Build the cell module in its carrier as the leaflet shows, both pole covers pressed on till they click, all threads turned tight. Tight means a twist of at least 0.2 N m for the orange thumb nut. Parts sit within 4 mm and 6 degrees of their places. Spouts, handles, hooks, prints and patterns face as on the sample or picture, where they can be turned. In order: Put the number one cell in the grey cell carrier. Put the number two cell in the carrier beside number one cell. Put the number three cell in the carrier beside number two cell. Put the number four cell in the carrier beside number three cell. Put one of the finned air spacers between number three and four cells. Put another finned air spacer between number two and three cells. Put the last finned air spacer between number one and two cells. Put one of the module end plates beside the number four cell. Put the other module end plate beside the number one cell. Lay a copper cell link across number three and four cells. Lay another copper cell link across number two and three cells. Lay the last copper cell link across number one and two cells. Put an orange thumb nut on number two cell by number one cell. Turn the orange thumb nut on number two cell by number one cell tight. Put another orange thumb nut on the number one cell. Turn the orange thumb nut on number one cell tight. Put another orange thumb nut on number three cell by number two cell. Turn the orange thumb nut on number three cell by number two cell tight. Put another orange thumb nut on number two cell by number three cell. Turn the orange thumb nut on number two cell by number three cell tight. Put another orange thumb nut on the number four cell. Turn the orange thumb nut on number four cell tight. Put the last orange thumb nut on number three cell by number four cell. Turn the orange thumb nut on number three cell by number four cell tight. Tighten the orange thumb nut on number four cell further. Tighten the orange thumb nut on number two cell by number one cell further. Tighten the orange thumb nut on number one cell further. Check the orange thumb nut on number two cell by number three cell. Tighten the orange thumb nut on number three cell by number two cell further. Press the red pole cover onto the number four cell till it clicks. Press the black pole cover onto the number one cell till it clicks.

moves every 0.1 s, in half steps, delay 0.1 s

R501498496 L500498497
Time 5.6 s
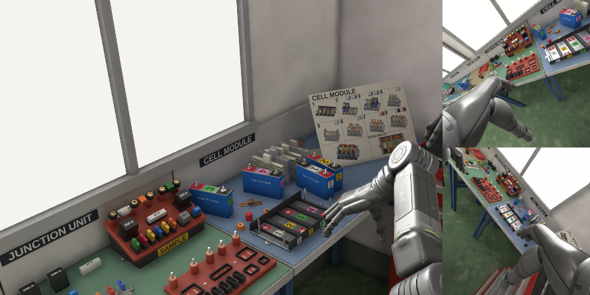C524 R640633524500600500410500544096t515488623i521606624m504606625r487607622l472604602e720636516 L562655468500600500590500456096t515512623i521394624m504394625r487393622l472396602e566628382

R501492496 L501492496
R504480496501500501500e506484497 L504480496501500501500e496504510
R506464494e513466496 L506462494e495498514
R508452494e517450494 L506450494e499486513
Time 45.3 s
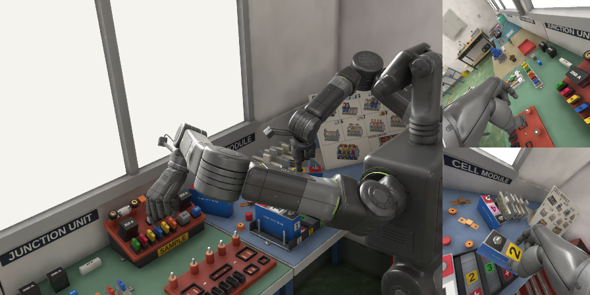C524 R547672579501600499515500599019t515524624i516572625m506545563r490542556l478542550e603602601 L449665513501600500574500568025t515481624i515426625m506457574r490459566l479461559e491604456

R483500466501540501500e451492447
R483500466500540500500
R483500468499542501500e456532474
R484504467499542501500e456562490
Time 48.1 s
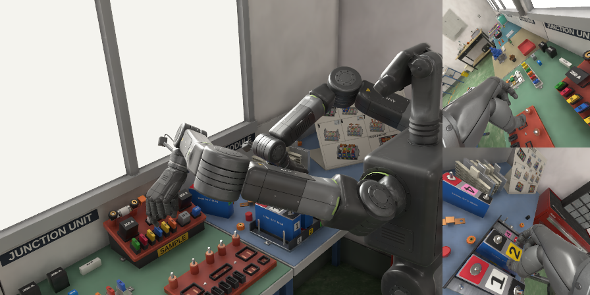C524 R538683564500600499572500570019t517524624i516572625m506545563r490543556l478542550e583608582 L449665513501600500574500568025t515481624i515426625m506457574r490459566l479461559e491604456

R503502500
Rt503541481
hold
hold
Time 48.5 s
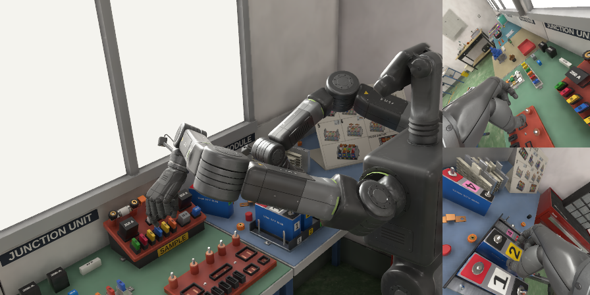C524 R538686564501600499571500570019t517524624i516572625m506545563r490543556l478542550e582611583 L449665513501600499574500568025t515481624i515426625m506457574r490459566l479461559e491604456

hold
R503502500
R503512500e496506496
R504518498e492504490
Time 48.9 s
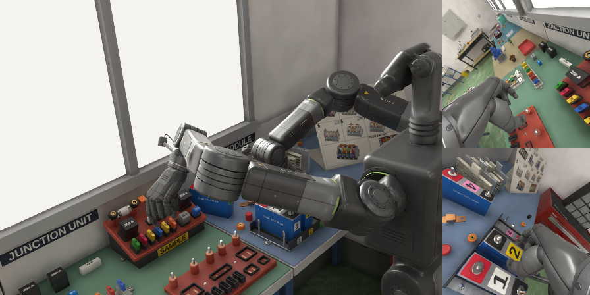C524 R538686564501600499571500570019t517524624i516572625m506545563r490543556l478542550e582611583 L449665513501600500574500568025t515481624i515426625m506457574r490459566l479461559e491604456

R503512500e495502493
Re497500494
hold
hold
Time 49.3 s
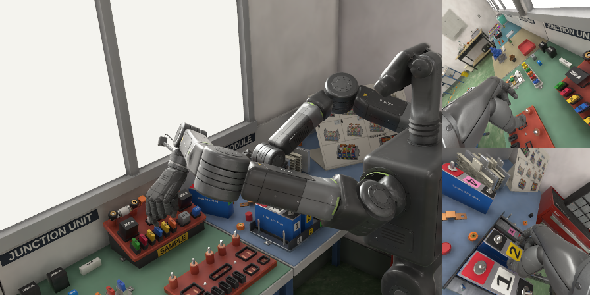C524 R538690564501600499571500570019t516525624i516573625m506545563r490543556l478542550e581612582 L449665513501600500574500568025t515481624i515426625m506457574r490459566l479461559e491604456

hold
R503492500t503541482
hold
hold
R503492500
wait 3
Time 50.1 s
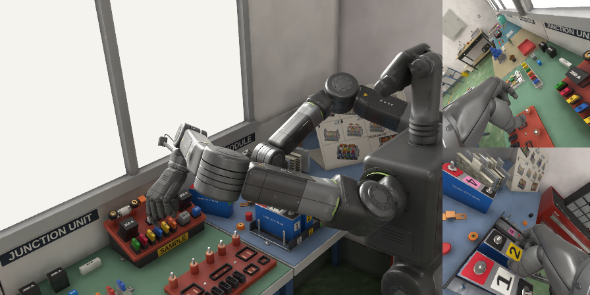C524 R538690564501600499571500570019t516525624i516573625m506545563r490543556l478542550e581612582 L449665513501600500574500568025t515481624i515426625m506457574r490459566l479461559e491605456

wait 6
R503498500t501524493i503473492
Rt500502500i500497500
Rt500499500i500501500
Ri500502500
Rt500499500i500502500
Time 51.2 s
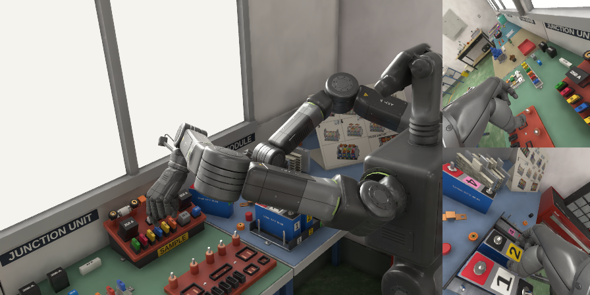C524 R538690564501600499571500570022t515522624i515574626m506545563r490543556l478542550e581612582 L449665513501600500574500568025t515481624i515426625m506457574r490459566l479461559e491605456

Rt500498500i500502500
Ri501502500
hold
Rt500498500i500499500m500499502r500499502l500499501
Ri499497500
Rt500498500i499496500l500500501
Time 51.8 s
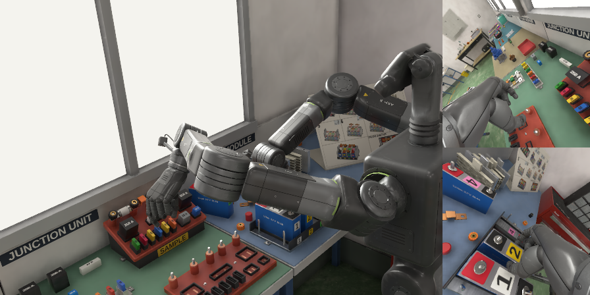C524 R538690564501600499571500570025t515521624i516577626m506544563r490542557l478542551e581612582 L449665513501600500574500568025t515481624i515426625m506457574r490459566l479461559e491605456

R503496500t500497500i500497500 L504494501t500502500i500497500
R503478500l501500501 L506482511500510500500t500508500i500492500
R507456501499498501500t500497499e509492511 L510470522500522500500
R522434517499496501500i500498499e526494537 L513470533501534501500
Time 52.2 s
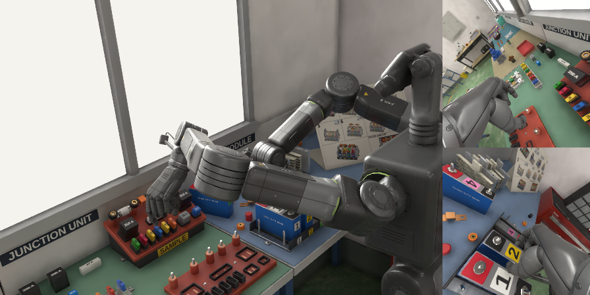C524 R538687564501600499571500570025t515519624i515574626m506544565r490542558l478541552e581611582 L449663514501600499576500565032t515485624i515421626m506457574r490459566l479461559e492604456

R540426539500492500500t500499500i500499500m500500503r500500502l500500502e548480554 L518478540501540501500
R556428561501488501500t500500501i500501500m500500506r500499505l500500503e565450550 L519484544500542500500
R564438569501486501500t500501501m500500506l501498505e577422534 L518492543500542500500e493514499
R569448573500486500500t500502500m500500505r500499504e586410521 L515494540500540500500e491520498
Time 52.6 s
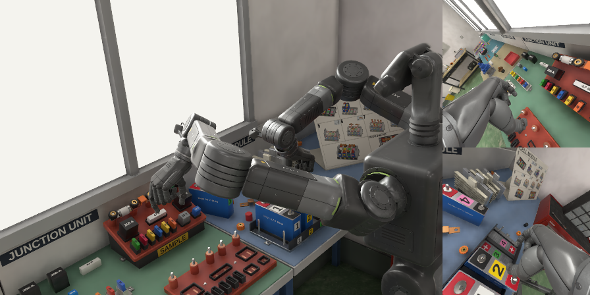C524 R546674572500600499567501575026t515517624i515573625m506544569r490541562l478541555e590606591 L452659523501600499591500542036t515489624i515418625m506457574r490459566l479461559e492602456

R573454574500486500500m500500504r500499503l500500502e591426525 L515498540500540500500e494514497
R575460575501486499500t500501500r500500502l500500502e594454536 L515498540501542501500
R576466580501486499500e599456530 L516498544501542501500
R577472582500484500500r500500501e600464526 L518500543500542500500
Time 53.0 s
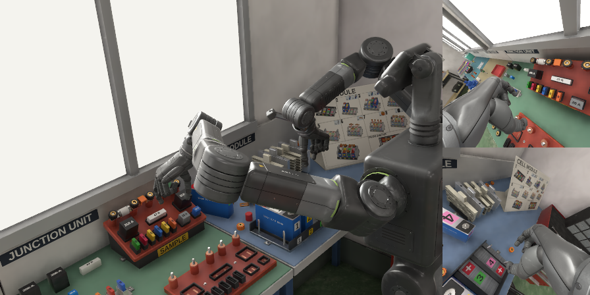C524 R560665587500600499559501581025t515519624i515574625m506543574r490540565l478540558e609591597 L454659531500600499599500514037t515489624i515418625m506457574r490459566l479461559e491605456

R576474580501484501500e605478530 L518500543500540500500
R578482581501484501500e607500537 L515502540503540500500
R576492580503484500500e604512534 L515504540503542500500
R563508565501488499500 L515502540500542500500
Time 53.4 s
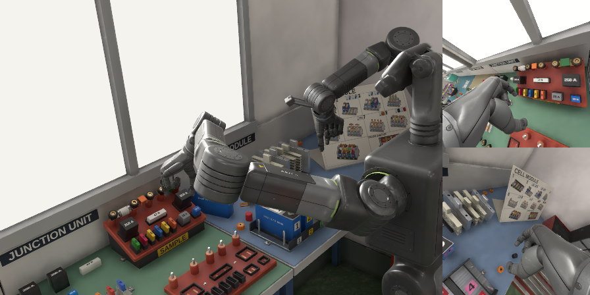C524 R575661604499600499549501587025t515519624i515574625m506543574r490540566l478539559e630587604 L457660539500600500599500486037t515489624i515418625m506457574r490459566l479461559e491606457

R543520544501492499500e554530530 L516502542500542500500
R524520521500496500500 L515504543501540501500
L514506542501540501500
R503500500 L515506540500542500500
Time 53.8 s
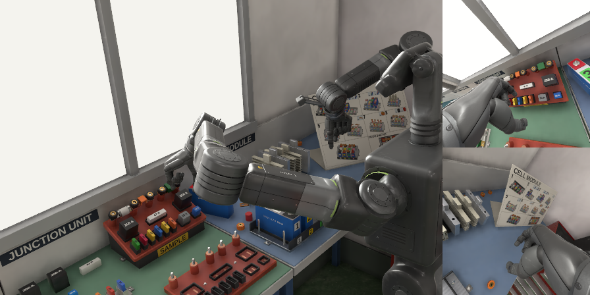C524 R583665612499600499544501590024t515519624i515574625m506544574r490540566l478539559e643592610 L460661548500600499591500458037t515489624i515418625m506457574r490459566l479461559e490607458

L515506537501542499500
L516506539501540499500
L516506542501540499500e498504517
L515506543501540501500
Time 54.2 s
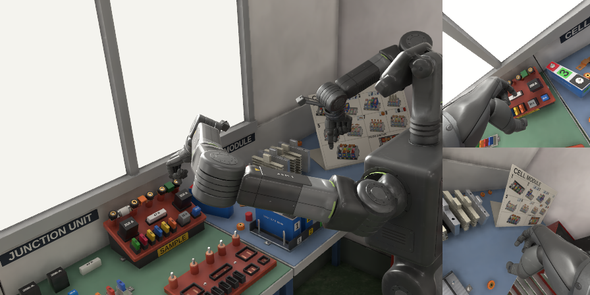C524 R583665612500600499545501590024t515519624i515574625m506544574r490540566l478539559e644592610 L463663556500600499575499434037t515489624i515418625m506457574r490459566l479461559e489610461

L516506542501542501500
L516508539500542500500
L515508540500542500500
L515510540500540500500
